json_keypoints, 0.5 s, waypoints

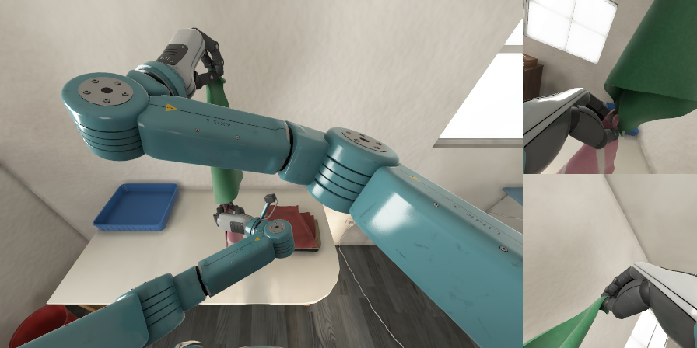R 497 91 901, 80 -29 -53, 50 -18 85, 0, tips 15 46 121, 22 55 126, 6 54 124. L 488 104 513, 87 23 -43, 25 -97 0, 5, tips 13 -39 122, 21 -58 125, 4 -60 125. Base. Head 0 42. Camera 93 0 1011, 74 0 -67, 0 -100 0
{"right": {"points": [401.6, 125.9, 964.5, 492.1, 92.4, 892.5, 502.1, 88.9, 909.5], "thumb": [14.5, 46.3, 121.4], "index": [21.6, 54.8, 125.6], "middle": [5.5, 54.1, 124.4]}, "left": {"points": [383.2, 76.4, 564.5, 491.3, 91.7, 513.1, 485.0, 116.0, 513.1], "thumb": [12.8, -39.1, 122.3], "index": [20.7, -58.2, 125.0], "middle": [3.8, -60.4, 125.4]}, "base": [0.0, 0.0, 0.000], "head": [0.000, 0.734]}

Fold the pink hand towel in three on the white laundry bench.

{"right": {"points": [401.4, 125.9, 964.8, 491.9, 92.4, 892.7, 501.9, 88.8, 909.7], "thumb": [20.5, 75.8, 103.7], "index": [19.3, 29.9, 112.0], "middle": [4.8, 43.6, 118.5]}, "left": {"points": [383.2, 76.3, 564.6, 490.6, 94.2, 513.2, 485.5, 113.5, 513.2], "thumb": [16.7, -45.2, 120.0], "index": [20.2, -50.6, 122.1], "middle": [4.0, -55.7, 123.4]}, "base": [0.1, 0.0, 0.000]}
